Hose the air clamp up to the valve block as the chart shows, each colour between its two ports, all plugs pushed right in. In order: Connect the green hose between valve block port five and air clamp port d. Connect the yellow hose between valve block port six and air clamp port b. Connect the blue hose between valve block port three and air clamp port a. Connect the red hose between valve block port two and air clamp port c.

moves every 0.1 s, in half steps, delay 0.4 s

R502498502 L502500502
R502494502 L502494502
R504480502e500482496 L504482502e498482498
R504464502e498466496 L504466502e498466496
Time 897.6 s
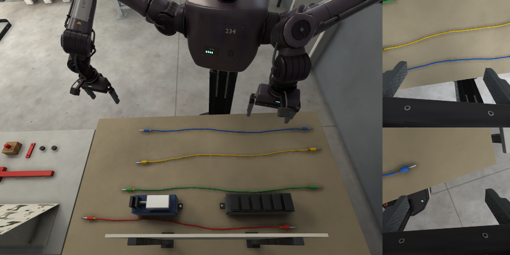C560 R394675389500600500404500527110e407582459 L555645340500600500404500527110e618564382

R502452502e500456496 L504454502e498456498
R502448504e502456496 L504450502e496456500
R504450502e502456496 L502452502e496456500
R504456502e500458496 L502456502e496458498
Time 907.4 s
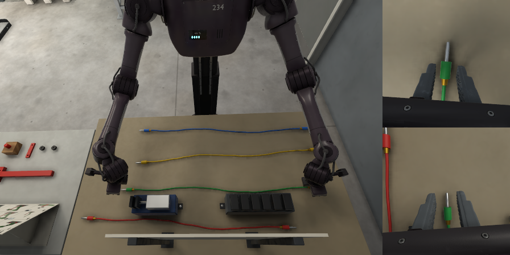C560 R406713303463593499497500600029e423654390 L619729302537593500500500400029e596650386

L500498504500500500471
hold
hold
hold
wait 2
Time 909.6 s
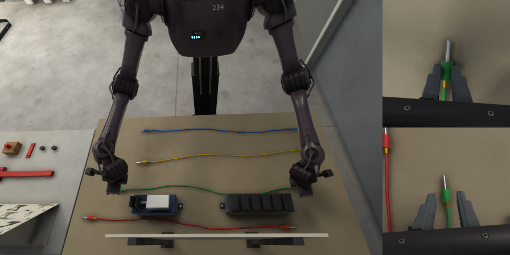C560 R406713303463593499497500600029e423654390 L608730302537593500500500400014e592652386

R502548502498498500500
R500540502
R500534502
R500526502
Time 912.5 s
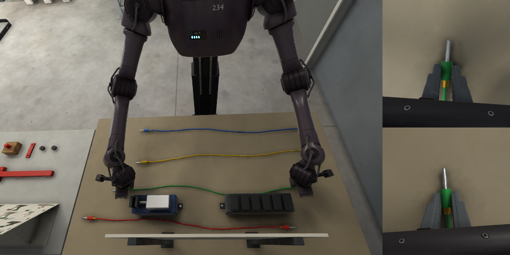C560 R406731302462593498494500600014e422652388 L608730302537593500500500400014e592652386

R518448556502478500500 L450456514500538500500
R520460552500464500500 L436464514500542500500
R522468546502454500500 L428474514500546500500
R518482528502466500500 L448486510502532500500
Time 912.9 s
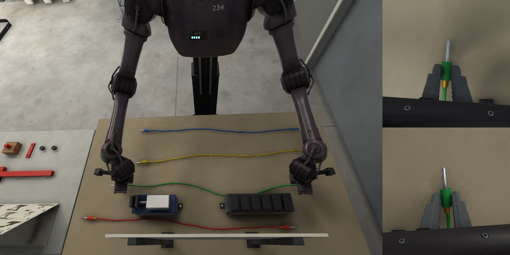C560 R407722307462592496492501600016e421655393 L605723302537593495488500401014e593654389

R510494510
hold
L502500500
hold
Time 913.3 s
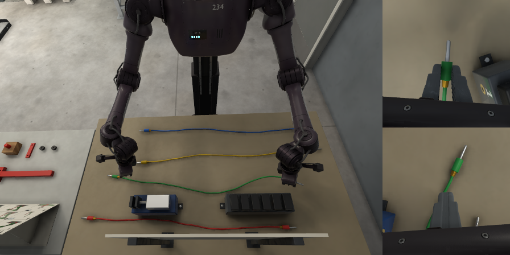C560 R412714318464592486465500594000e421662407 L591716305534593483458499409014e593658396

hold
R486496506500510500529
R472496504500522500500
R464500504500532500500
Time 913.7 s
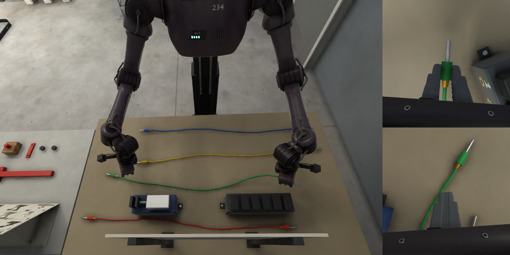C560 R412714317465593486463500593000e422662408 L590716305534593484456500410014e592659396

R460502504500540500500
R456504506500546500500
R456504506498546500500
R460506506498542500500
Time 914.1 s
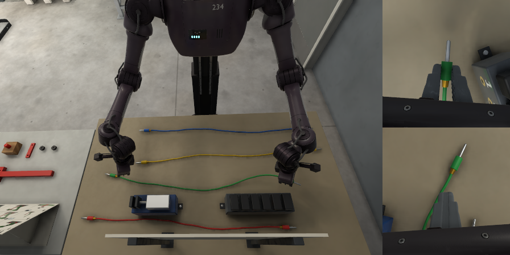C560 R408714318463593490474500597000e422663408 L590716305534593484456500410014e592659396

R464508506500536500500
R472512506500528500500 L500498502
R480512504500520500500
R490508504
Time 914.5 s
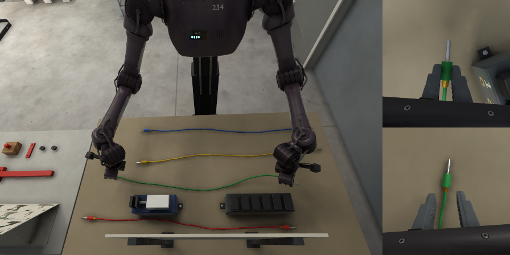C560 R399715319463593503508500600029e423662404 L590716305534593484456500410014e592659396

R498500502498502502500
R502498502
R502498502500500500500
R502498504
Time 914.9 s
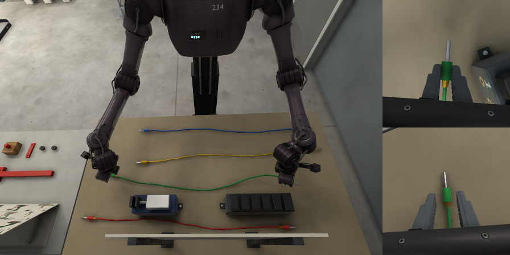C560 R393718319464593510527500596029e422660400 L590716305534593484456500410014e592659396

hold
hold
R502520502500496500500
R502542500500494500500
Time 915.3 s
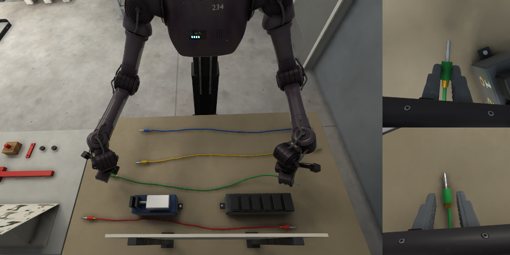C560 R393718319464593510527500596029e421659400 L590716305534593484456500410014e592659396

R500546502
R498538502
R500530502e492488486
R502520502
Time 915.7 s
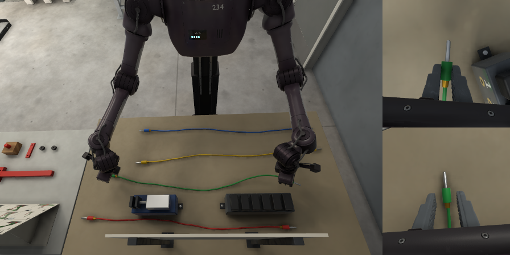C560 R393722319464593510525500597029e421659400 L590716305534593484456500410014e592659396

R502510502
hold
hold
R500498502498498500471
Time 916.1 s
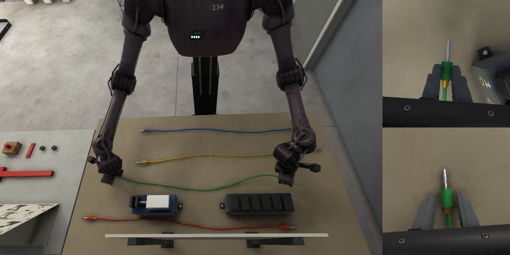C560 R393731319463593509525500597029e419657399 L590716305534593484456500410014e592659396

hold
R502498504500500500500
hold
hold
hold
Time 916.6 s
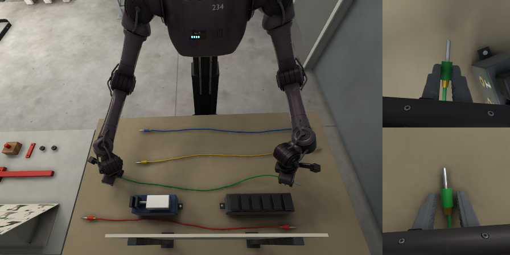C560 R393731319463593508524501597029e418657399 L590716305534593484456500410014e592659396

hold
hold
R500494502 L498496502
R502480502500492500500 L490488504500504500500
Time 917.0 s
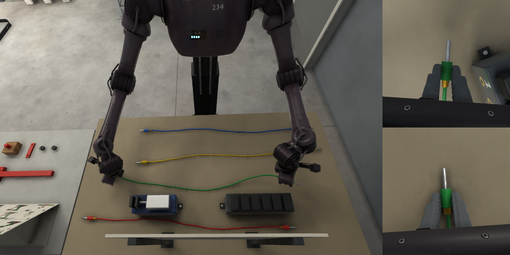C560 R393731319463593509524500597015e418657399 L590716305534593484456500410014e592659396

R504466502500482500500 L482482506500510500500
R508460504500472500500 L470484510500516500500
R514458502500464500500 L462488510500520500500
R522460500500460500500 L458492512500524500500
R530462500500456500500 L454496512500528500500
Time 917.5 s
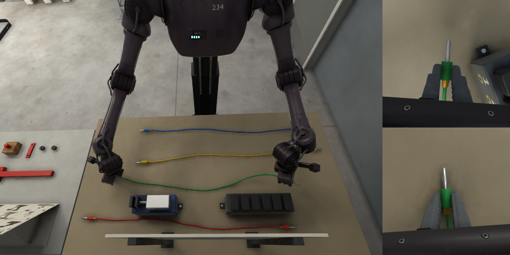C560 R393729319463593507520500598015e418657400 L589714305534593483454500411014e591659396

R538468498500452500500 L450498512500530500500
R544476498502452500500e492500508 L450498512500532502500
R546482498502452500500e488496504 L448500512500534502500
R544484498500452500500 L450500510500534500500
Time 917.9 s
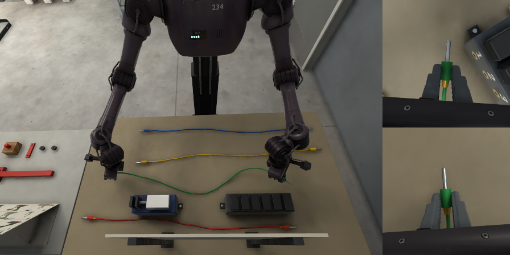C560 R397720319463593496491501600015e417659405 L580712307531593478440500420014e589661399

R546490498500452498500 L450502510500532500500
R548494498500452498500 L448502508500532502500
R546494496500452500500 L448502508500534502500e514488486
R546496494500452500500 L450504508500534500500
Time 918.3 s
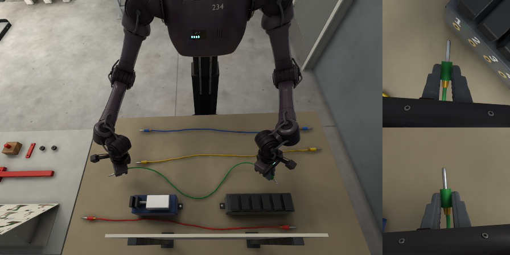C560 R406715318466592483455500589014e416660409 L568712309524593471422500437014e590662401

R548500494500452500500 L450508508500532500500
R548502492500452500500 L450508506500532502500
R546504490500452500500 L454510502500530502500
R544508490500454498500 L458512500500528502500
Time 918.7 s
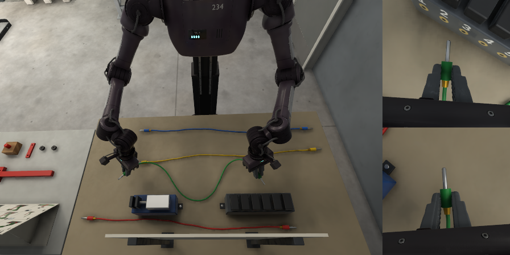C560 R416714317475593472426500567014e411658412 L557713311516593466409500459014e592660400

R542512486500456498500 L462514498500524500500
R536516484500460500500 L468516494500522500500
R528516484498466500500 L476516490500518502500
R520516486498472500500 L486518490500514502500
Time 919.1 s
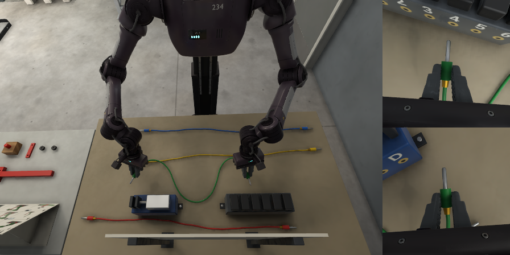C560 R427715314486593465407499536014e407654412 L546716311507593463402500482014e594658397

R512516484500480500500 L494516490498508500500
R506516486500490500500 L498512490498504500500
R506510492 L500506494
hold
